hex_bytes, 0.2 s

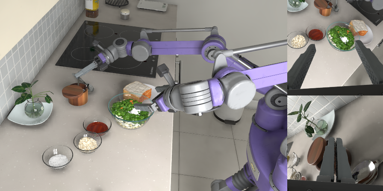R -223 748 1151, -75 35 -57, -11 78 62, 3. L 64 558 764, -41 57 71, 70 -30 65, 80. Camera 833, 5 58 81, 100 -9 0

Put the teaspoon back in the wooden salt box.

8027FD7FC80880380AFFF800800800800800800000
